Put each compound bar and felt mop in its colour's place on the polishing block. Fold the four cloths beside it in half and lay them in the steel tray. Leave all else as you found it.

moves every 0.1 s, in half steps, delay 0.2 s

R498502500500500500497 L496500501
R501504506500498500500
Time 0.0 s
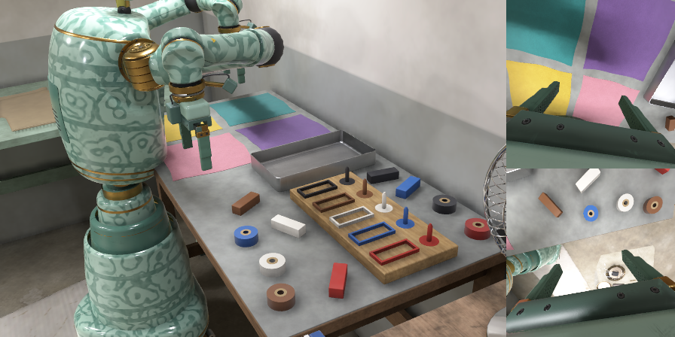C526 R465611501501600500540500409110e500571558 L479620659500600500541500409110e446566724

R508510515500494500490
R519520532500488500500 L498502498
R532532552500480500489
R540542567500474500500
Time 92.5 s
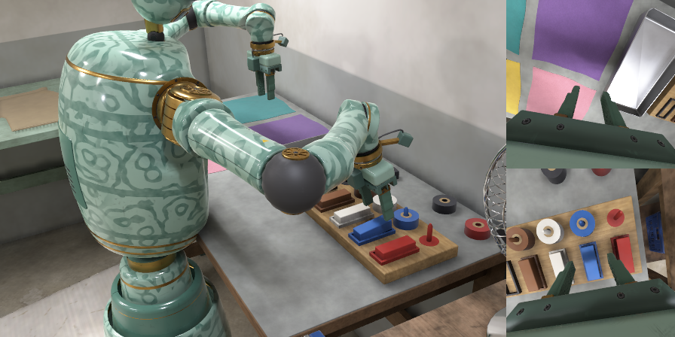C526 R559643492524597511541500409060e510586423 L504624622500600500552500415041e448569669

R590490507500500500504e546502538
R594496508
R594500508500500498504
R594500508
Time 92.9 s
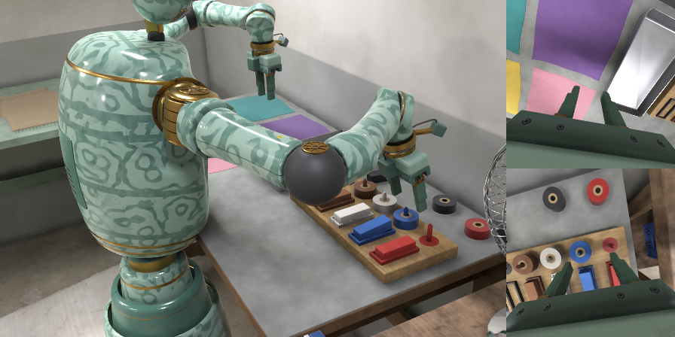C526 R580640494523597510541500409073e520587430 L504625622500600500552500415041e448569669

R594500508500500498504
R592504508
R586512507
R568526506
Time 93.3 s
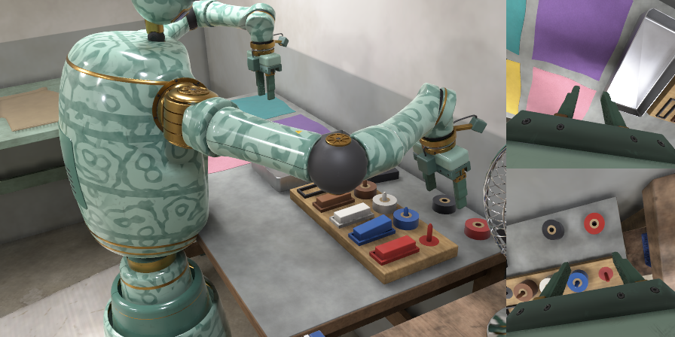C526 R599641496523597510541500409077e530589441 L504624622500600500552500415041e448569669

R550538507
R533544505
R523544503
R514534502
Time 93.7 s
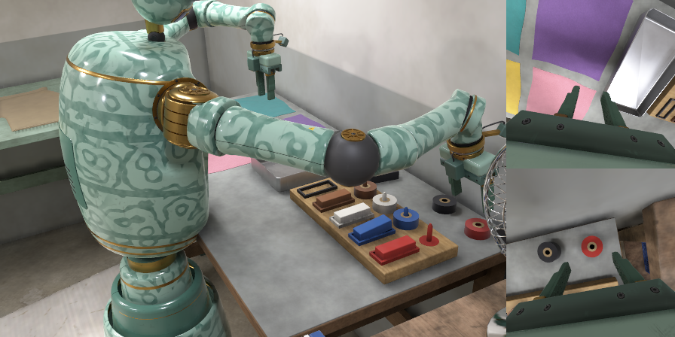C526 R609649497523597510541500409077e535593451 L504625622500600500552500415041e448569669

R508520501
R504508499
hold
hold
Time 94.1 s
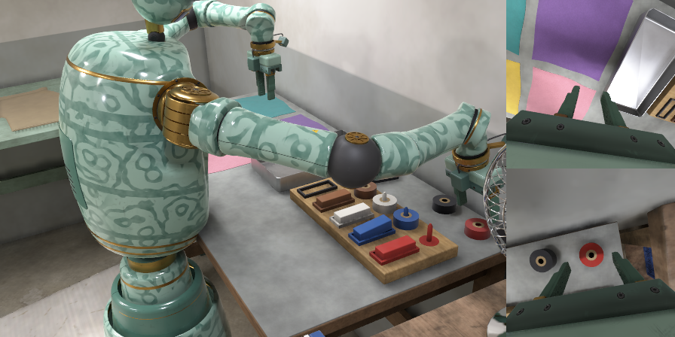C526 R611653497524597510541500409077e536595453 L504625622500600500552500415041e448569669

hold
R500506500
R500514500500500500497
R502524502
R504530501
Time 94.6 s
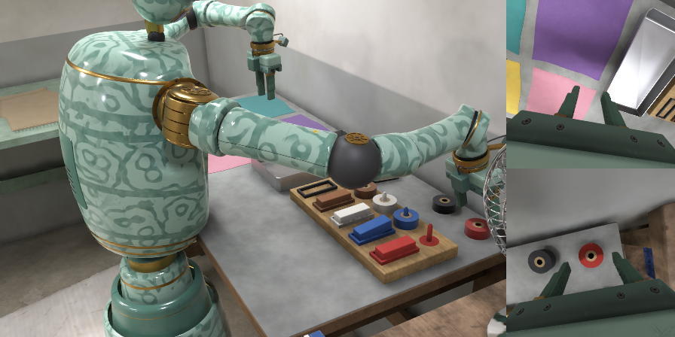C526 R611654497524597510541500409074e536596453 L504625622500600500552500415041e448569669

R504534501
R504532499
R502524502
R500514500
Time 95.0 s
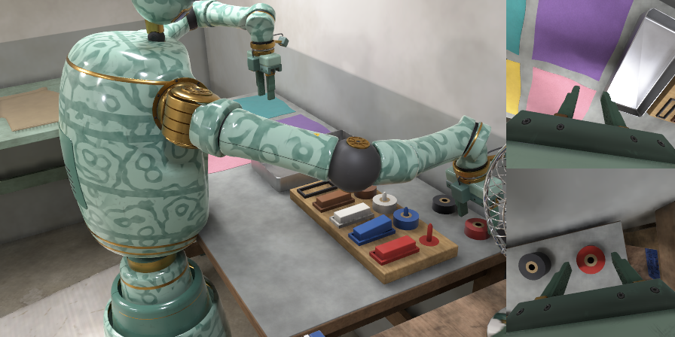C526 R612662498524597510541500409074e536599456 L504625622500600500552500415041e448569669

R500506500
hold
hold
R498498500500500500494
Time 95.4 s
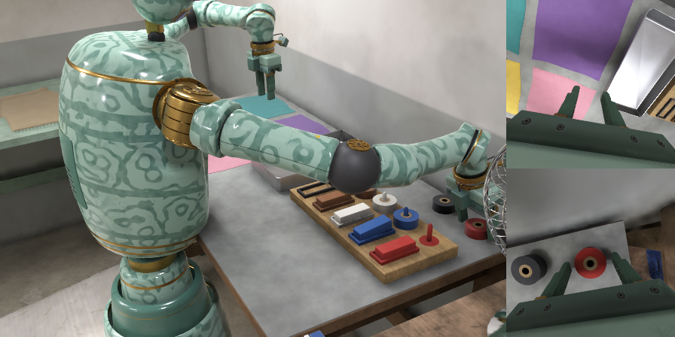C526 R612663498524597510541500409074e536600456 L504624622500600500552500415041e448569669

hold
hold
R500498498500500500494
hold
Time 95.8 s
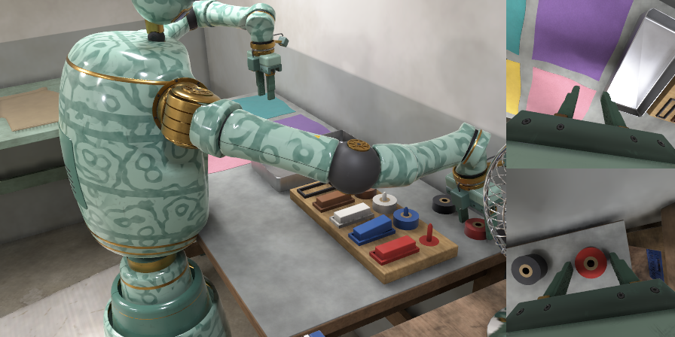C526 R612663498524597510541500409062e536600456 L504625622500600500552500415041e448569669

R500498500500500500494
hold
R498498500500500500494
hold
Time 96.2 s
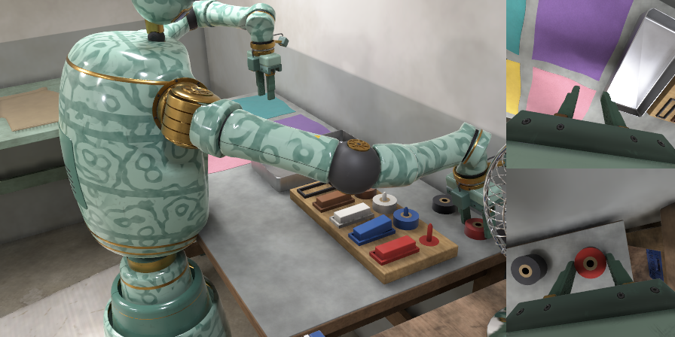C526 R612663498523597510541500409056e536600456 L504625622500600500552500415041e448569669

R500500498500500500494
R500500500
hold
R498498500500500500494
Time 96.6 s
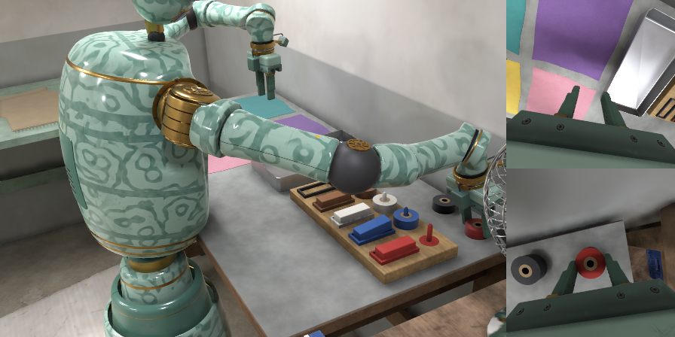C526 R612663498523597510541500409049e536600456 L504624622500600500552500415041e448569669

hold
R500498500502500500494
hold
R500500500500500500504
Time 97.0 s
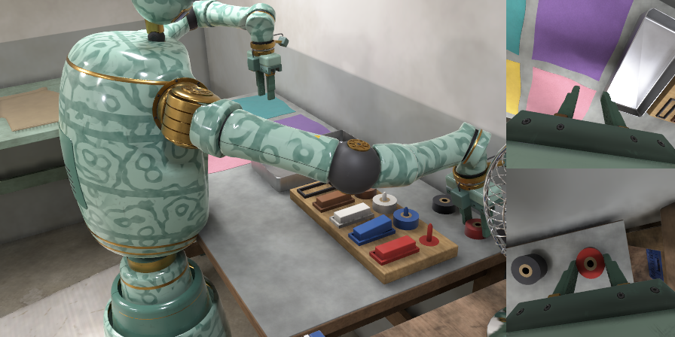C526 R612663498523597511541500409046e536600456 L504625622500600500552500415041e448569669

hold
hold
R498492498500500500504
R498484498
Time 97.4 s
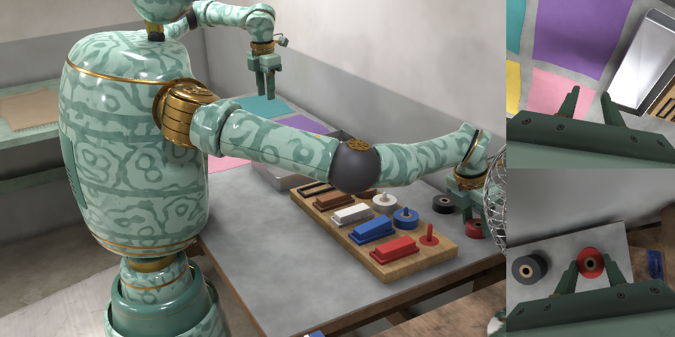C526 R612663498523597510541500409045e536600456 L504625622500600500552500415041e448569669

R498468498
R496458501
R496450499e500474490
R496448499e501472492
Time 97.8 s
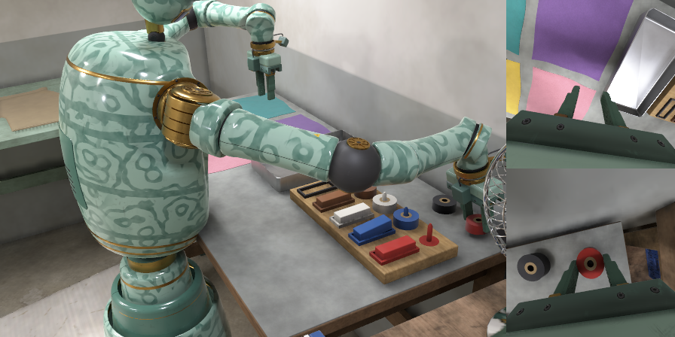C526 R612657498523597510541500409045e536598455 L504625622500600500552500415041e448569669

R495448497
R494448499
R485448494
R474452488
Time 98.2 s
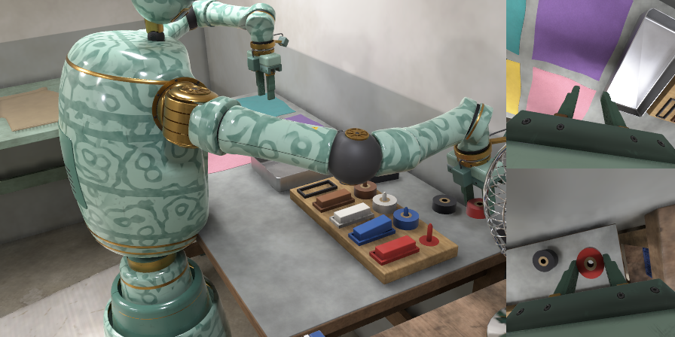C526 R611647497524597510541500409045e536593453 L504625622500600500552500415041e448569669

R456468478
R441484472
R434494467
R432496466
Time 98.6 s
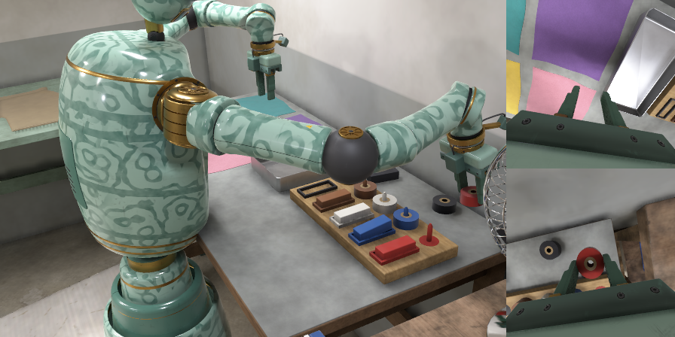C526 R601640493524597510541499409045e531590444 L504625622500600500552500415041e448569669

R430498468
R431500470
R439506473
R452510477
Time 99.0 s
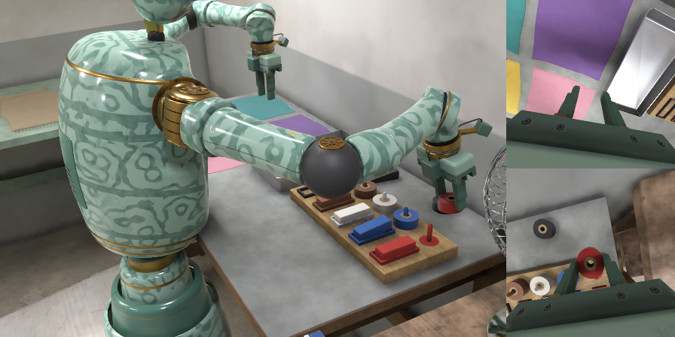C526 R589640487524597510541499409045e522588432 L504625622500600500552500415041e448569669

R467512485
R481508493
hold
hold
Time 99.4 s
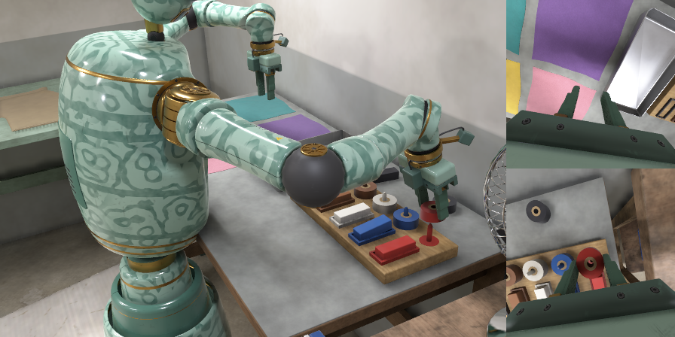C526 R582642483523597510541500409045e516587427 L504625622500600500552500415041e448569669

hold
R498502498
R498506498
R496510499
R496514499
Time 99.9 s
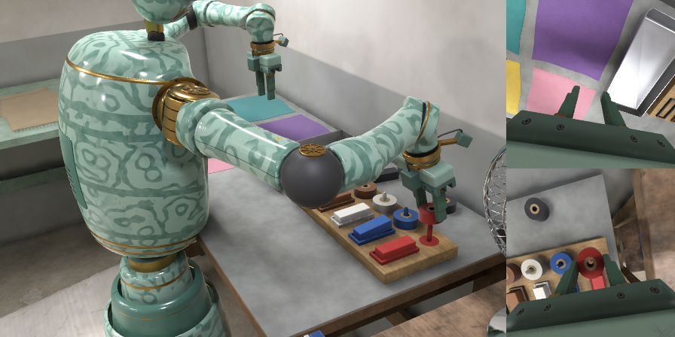C526 R581643483523597510541500409045e516587427 L504624622500600500552500415041e448569669

R498518498
R500520498
R500520500
R498520500
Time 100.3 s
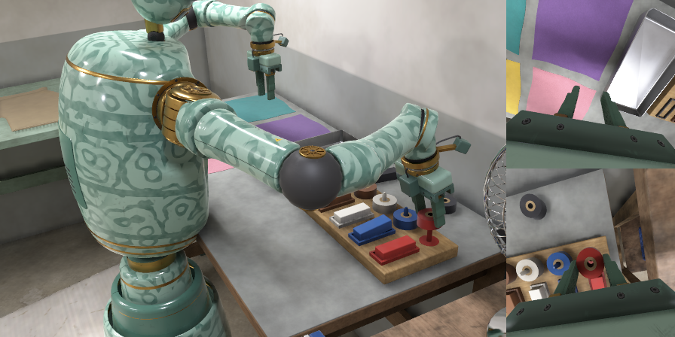C526 R581646483523597510541500409045e516588427 L504624622500600500552500415041e448569669

R498518500
R498518500
R498520500
R500520500
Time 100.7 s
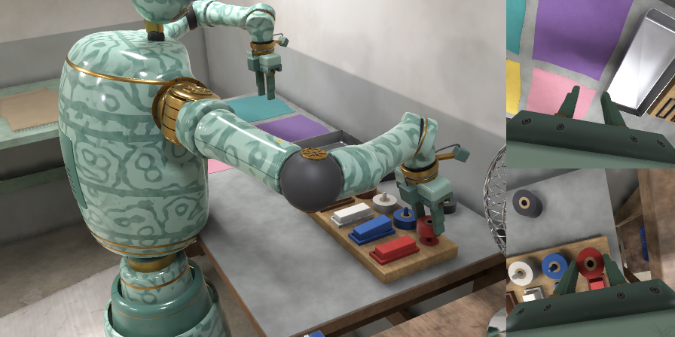C526 R581651483523597510541500409045e516589427 L504624622500600500552500415041e448569669

R500520500
R498518498
R498512498
R500506498
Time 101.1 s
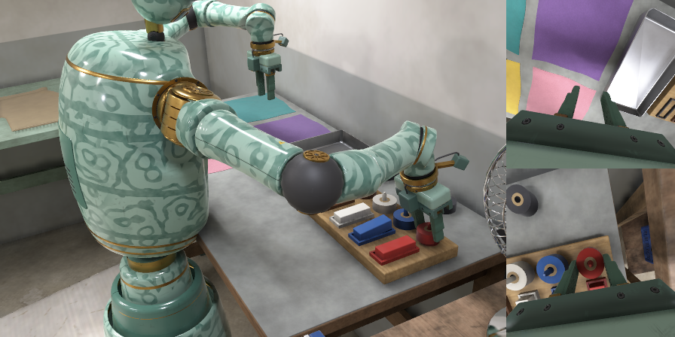C526 R581655483523597510541500409045e516590427 L504625622500600500552500415041e448569669

R500502500
hold
hold
R498500500500500500516
hold
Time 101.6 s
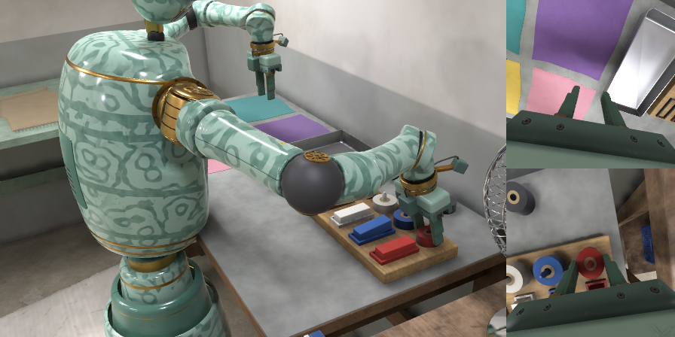C526 R581656483523597510541500409048e516590427 L504625622500600500552500415041e448569669

hold
hold
R500494498
R500488500
R500476500
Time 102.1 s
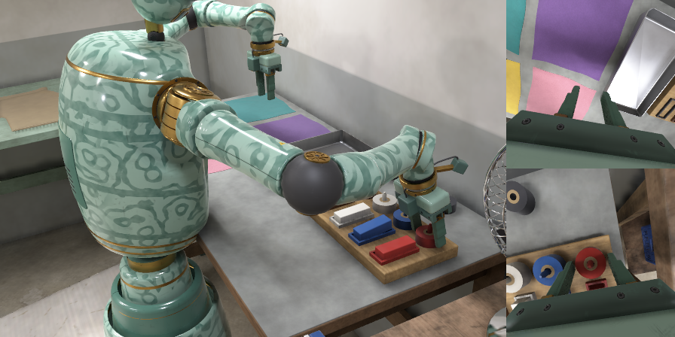C526 R581656483523597510541500409061e516590427 L504625622500600500552500415041e448569669

R500464500
R500454500
R498450500
R498460500
